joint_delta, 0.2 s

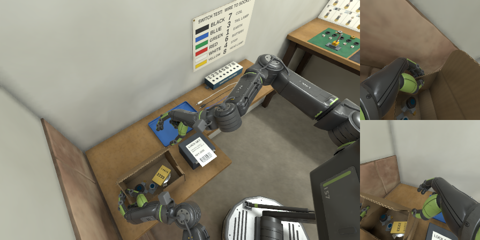R joints 98 39 -87 111 40 -79 119, 582 -118 238, 50 38 -78, 79 -56 23, 52, tips 15 13 124, 24 80 125, 6 80 125, -10 40 66, -21 39 60. L joints 58 25 -63 93 -6 -69 153, 671 80 149, 80 -52 -29, -53 -85 5, 0, tips 15 -42 122, 25 -54 124, 6 -55 124, -10 -43 56, -22 -42 51. Torso joints 380. Base. Camera 416 166 758, 21 -55 -81, -96 -27 -7

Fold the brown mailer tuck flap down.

R530462532382617523401499t500500500i500500500m500500500r500500500l500500500 L499500498500499503499500t498476487i494514493m500508497r500500500l501501501 B500500500
